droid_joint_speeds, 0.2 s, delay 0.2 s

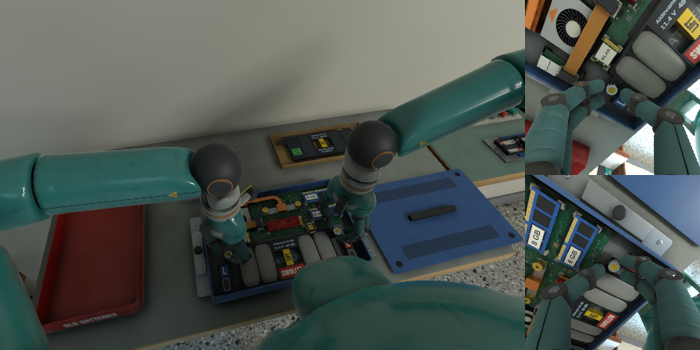R joints 98 55 -97 127 -93 67 56, 331 -114 46, 0 1 -100, -82 -58 -1, 19, tips 0 -18 146, 12 18 147, -12 17 147. L joints 82 54 -76 127 -98 84 -58, 329 116 51, 0 0 -100, -84 -54 0, 19, tips 0 18 146, 12 -18 147, -12 -17 147. Torso joints 483. Base. Camera 49 127 592, 63 -17 -76, -24 -97 2

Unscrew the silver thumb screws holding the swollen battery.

[-0.03, 0.01, -0.02, 0.00, -0.05, -0.03, 1.97, 0.85, 0.000, 0.000, 0.000, 0.000, 0.000, 0.000, 0.000, 0.000, 0.000, 0.07, 0.04, -0.07, 0.03, 0.01, -0.07, -2.04, 0.85, 0.000, 0.000, 0.000, 0.000, 0.000, 0.000, 0.000, 0.000, 0.000, -0.001, 0.000, 0.000, 0.00]
